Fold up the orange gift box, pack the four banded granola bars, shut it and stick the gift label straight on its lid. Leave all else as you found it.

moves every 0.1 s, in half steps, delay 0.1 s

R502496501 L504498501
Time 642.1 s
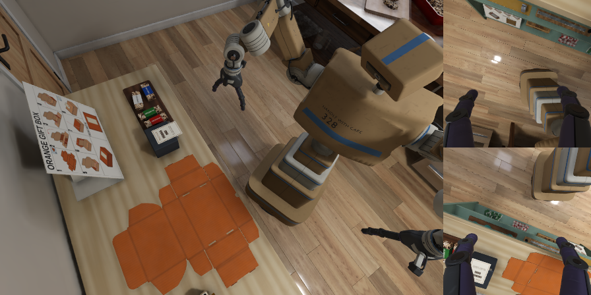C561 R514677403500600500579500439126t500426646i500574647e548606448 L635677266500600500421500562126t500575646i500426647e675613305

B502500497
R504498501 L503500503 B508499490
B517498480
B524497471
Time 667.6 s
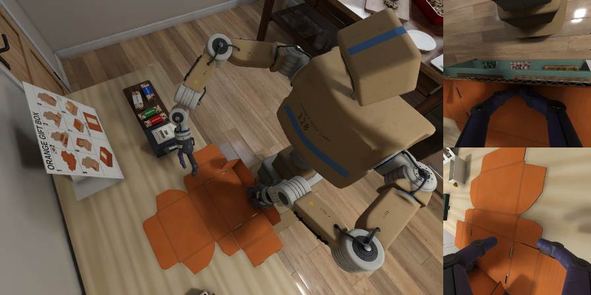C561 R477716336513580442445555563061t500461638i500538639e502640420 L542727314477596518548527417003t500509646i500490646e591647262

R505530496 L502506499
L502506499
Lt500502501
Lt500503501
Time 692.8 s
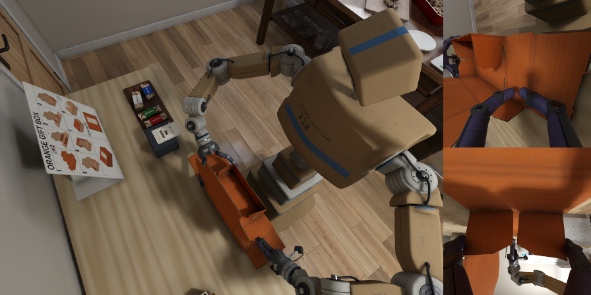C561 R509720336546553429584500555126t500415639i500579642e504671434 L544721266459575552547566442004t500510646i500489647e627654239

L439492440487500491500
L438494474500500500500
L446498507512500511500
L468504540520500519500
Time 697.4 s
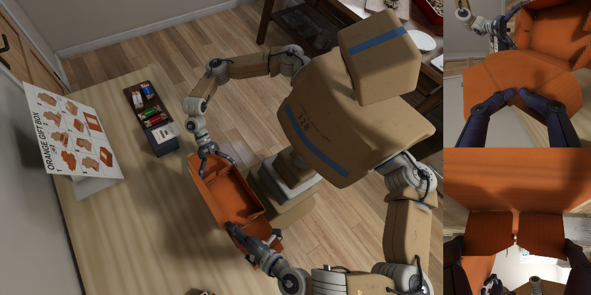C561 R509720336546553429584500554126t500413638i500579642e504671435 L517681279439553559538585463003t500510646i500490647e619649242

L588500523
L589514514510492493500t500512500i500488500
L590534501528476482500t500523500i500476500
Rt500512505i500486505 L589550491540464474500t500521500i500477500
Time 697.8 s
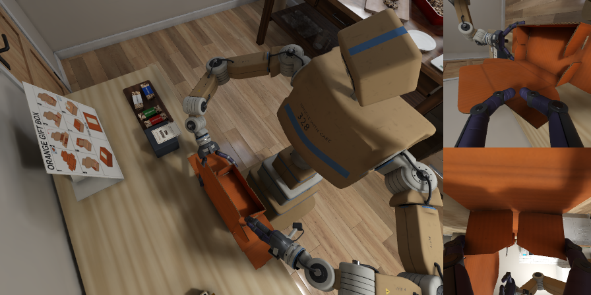C561 R509719336546553429584500554126t500414639i500579643e504671435 L535684282437552558543585470017t500518646i500484647e638655237

L587558485546462472500
L585562484546462472500
L584564482546460470500
L584564482546460470500
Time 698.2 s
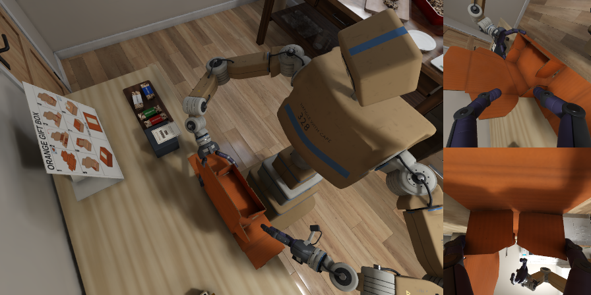C561 R509720336546553429584500554126t500415639i500579642e504671434 L553697279431547555563576513053t500535646i500465647e661659239

L582562483544462473500
L582562481544460473500
L579566479546460470500
L564572477546460470500
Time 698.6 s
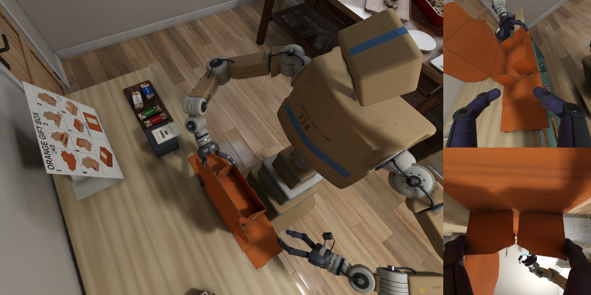C561 R509719336546553429584500554126t500415639i500580642e504671434 L571711274425546549567550555054t500535646i500465647e677654244

L548582470546460470500
L530570475535468477500
L513534488516484489500
hold
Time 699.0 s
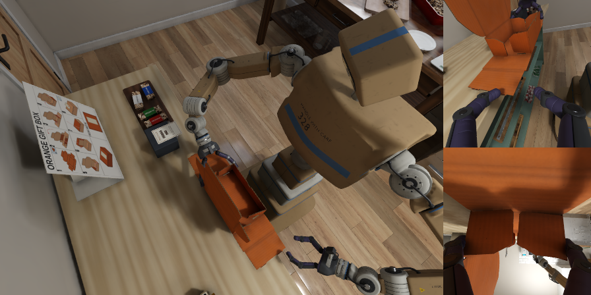C561 R509720336546553429584500554126t500415639i500580642e504671434 L580726268422546543556518581054t500535646i500465647e678655244

hold
hold
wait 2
L499496504
hold
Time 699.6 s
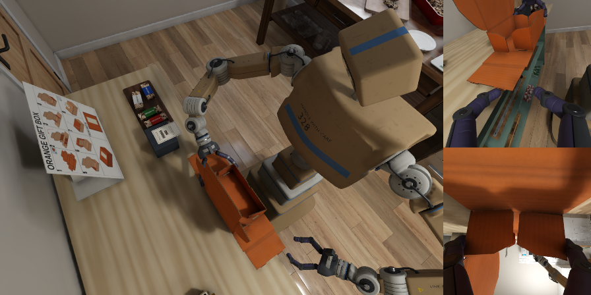C561 R509720336546553429584500554126t500415639i500580642e504671434 L579726268422547542555518581054t500535646i500465647e678655244

L501496502
L501496502
hold
L501500504
R501500502 L498524507
R501502502 L493548510
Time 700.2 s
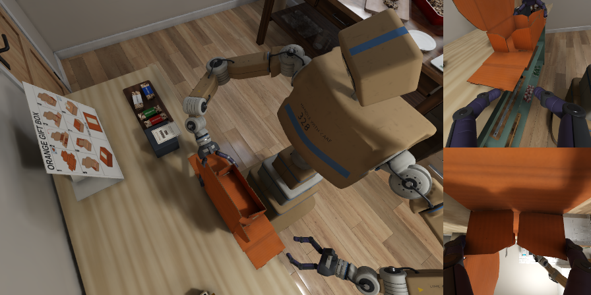C561 R509720336546553429584500554126t500415639i500580642e504671434 L579727268422547542555518581054t500535646i500465647e677657244

R501504502 L487548520
R501506504 L482536530
R501506504 L477522538
R501508504 L477514538e474522495
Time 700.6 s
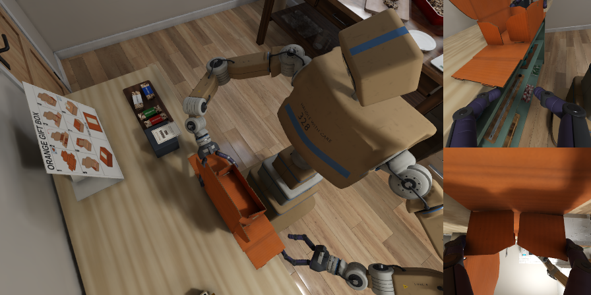C561 R509720336546553429584501554126t500416639i500580642e504671434 L576736273422547543556518581054t500535646i500465647e672665244

L487486527500502500500e488500495
L495456510498502501500
L499446502495504504500
L494444500490510507500
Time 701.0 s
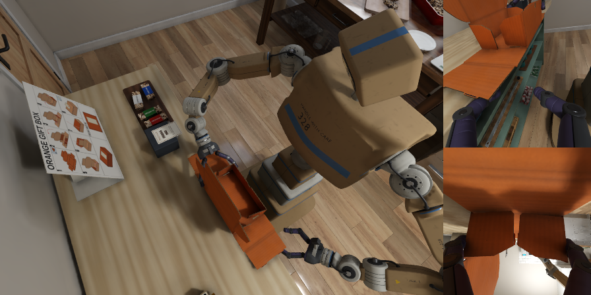C561 R509720336546553429584500554126t500416639i500581642e504671434 L573732277423547543556519580054t500535646i500465647e672663243

L485448498478522517500
L476454496468532528500t500495500i500505500
L471464494463538531500
L471470494461538532500t500495500i500510500
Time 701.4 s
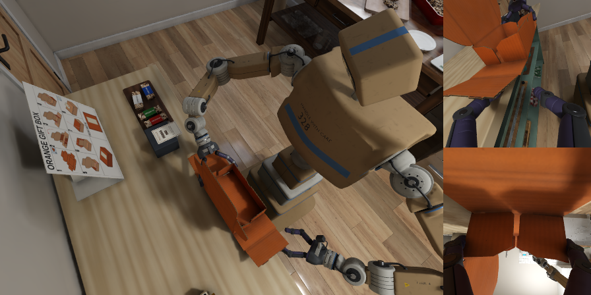C561 R508720336546553429584500554126t500415639i500581641e504671434 L569722276424543549565542564049t500533646i500467647e671661242

Rt500510505i500483507 L470472498459538532500t500495500i500505500
L469476501459540532500t500495500i500505500
L468476503459540532500t500499500i500501500
L468476505461538530500t500494499i500509498
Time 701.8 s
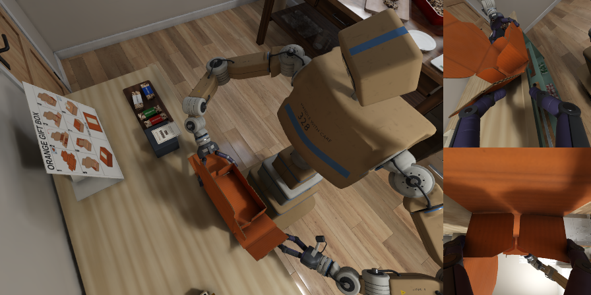C561 R508720336546553429584500554126t500414639i500582641e504671434 L563717276429541558564572527034t500526646i500475646e664663240

L469478509461538530500t500487496i500519494
L470478513459538532500t500479492i500529487
L470478517461538532500t500479491i500528486
L469478521459538530500t500488496i500514494
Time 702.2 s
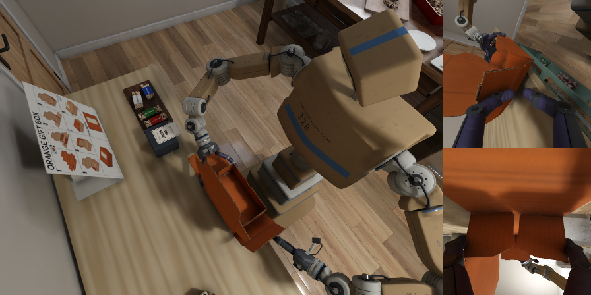C561 R509720336546553429584500555126t500416639i500581642e504671434 L557713277437543564547588488000t500510641i500498638e655664239

L466478526459538530500t500497501i500502502e442486494
L466480533463536529500t500509505i500480510e443484496
L465484539473526520500i500477509
L466490549481514507500i500476508
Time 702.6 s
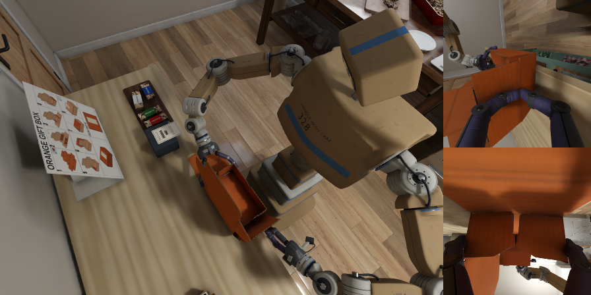C561 R508720336546553429584500554126t500415639i500581642e504671434 L549709283445548568519587454006t500515644i500492644e643661238

L472498548480502495500t500502501i500482504
L478502540475496486500
L487504529472492481500t500499500i500491501
L491504526469492478500
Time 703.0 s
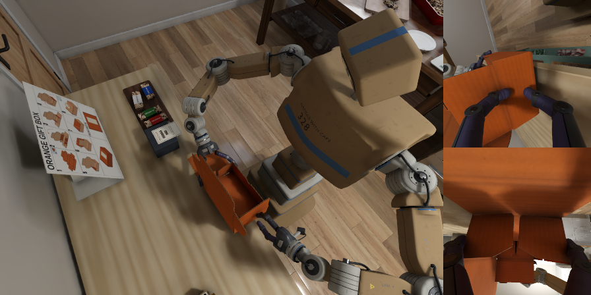C561 R508721337546554429584500554126t500415639i500582641e504671434 L545710290448561561522578441017t500519646i500485645e635658238

L490504522467492478500i500484505
L491504519469492478500i500481506
L491506521469492478500i500478507
L491506519467494478500i500475507
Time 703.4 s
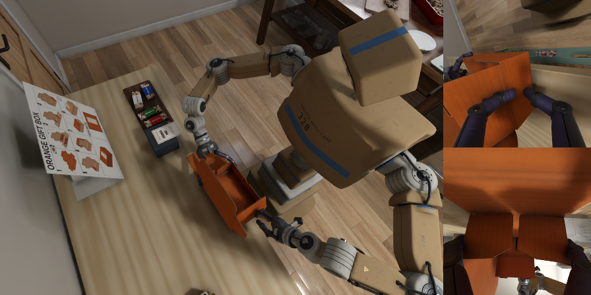C561 R508721337545554429584500554126t500414638i500581642e504671435 L544711291457580541536557426009t500518646i500492643e622651241

L491508519467494478500i500472508
Re501504489 L491508519469492480500i500468508e412456548
R512500492 L493510519469490480500i500466508e413448558
L493516519469492480500i500463508e418444563
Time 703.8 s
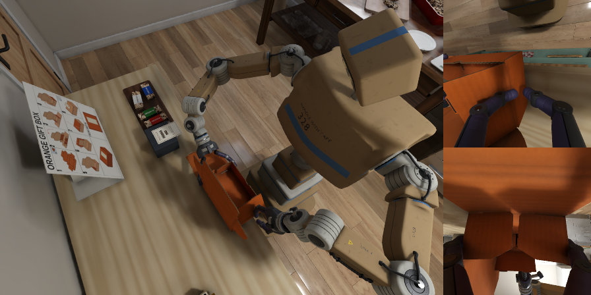C561 R508721337546554429584500554126t500414638i500581642e504671434 L543712292468593519546533417007t500518646i500494642e606641249

L494518516479494485500i500460509e443464548
Li500457510e470496525
Li500454510
Li500452509
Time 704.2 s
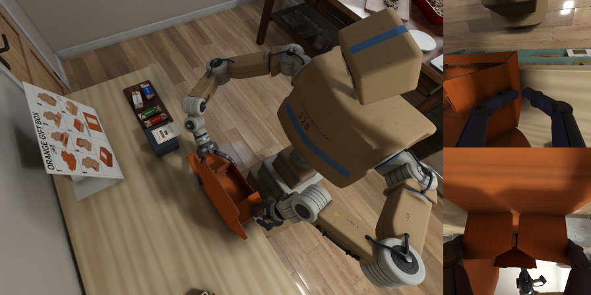C561 R508721337546553429584500554126t500414638i500580642e504671434 L543712293475597506550519415006t500518646i500495641e600635255

Li500451509
L496524514495498495500i500450508
L494530516484496488500t500501500i500447507e452484549
L494540516484496488500i500446507e451480554
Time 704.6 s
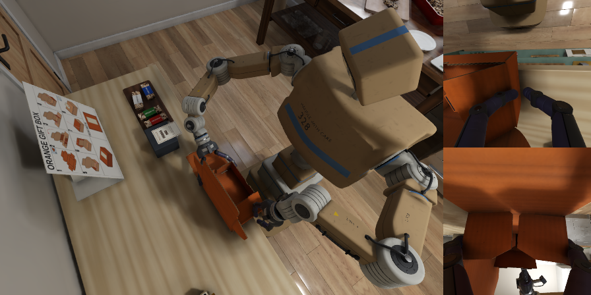C561 R508721337546554429584500554126t500414638i500580642e504671434 L543712293476597503551515415006t500518646i500495641e597632258

L494550516491496490500t500502500i500443507e462498540
R502498499500500500500 L502498499500500500500t500501500e500500500
L503496495t500499500i500441511e505504495
Lt500499500i500448505e495506504
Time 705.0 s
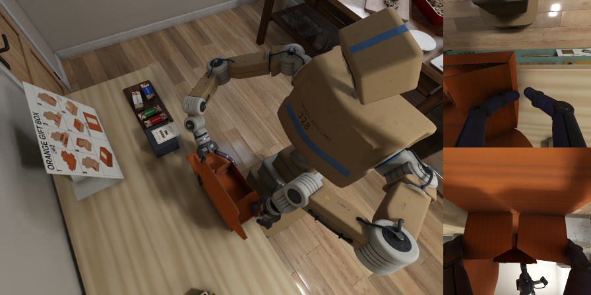C561 R507721338546553429584500554126t500414638i500580642e504671435 L543711292479598498552509415018t500519646i500485645e596629260

R510498493
hold
Lt500501500i500453502
L502502506505498503500
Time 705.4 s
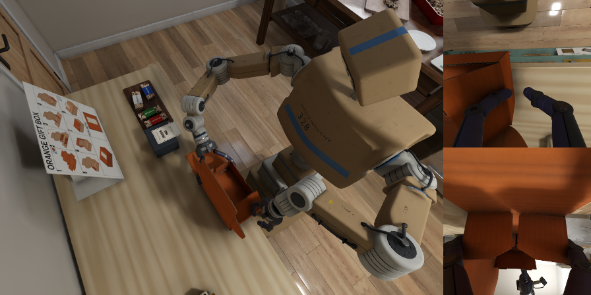C561 R506721338546553429584500554126t500414638i500580642e504671435 L543711291479598498552509415018t500519646i500484645e596628260

L509494495512498507500e530498473
L510482493522500512500
L510472497530502516500t500504500i500458498
L503468503535504521500t500506500i500460497
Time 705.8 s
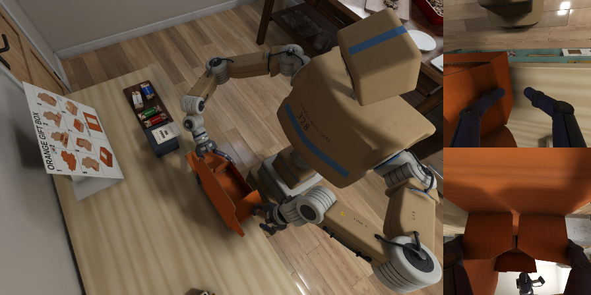C561 R507721338546553429584500554126t500414638i500580642e504671435 L545708289472595510550524417048t500520646i500455649e607629251

L498470507538506523500i500480496
L497476505528506517500i500499499
L501488502513502509500i500527502
Li500535501
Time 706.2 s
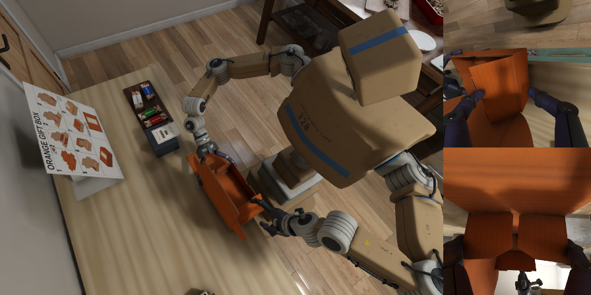C561 R508721337546553429584500554126t500414639i500580642e504671435 L544703290462588529543544421064t500525646i500444647e618634244

Li500530500
Li500517499
Li500508499
hold
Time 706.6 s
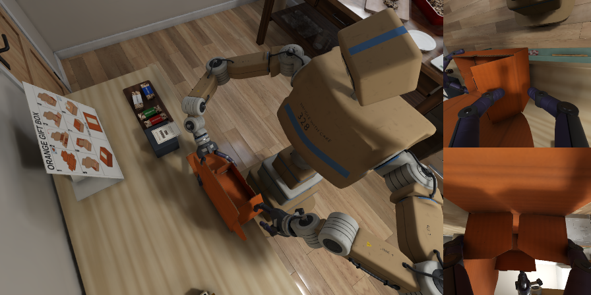C561 R508721337546553429584500554126t500414639i500580642e504671435 L544703291462588529543545422035t500525646i500474647e618634244

L504500501
hold
hold
L493504512t500503500i500498500
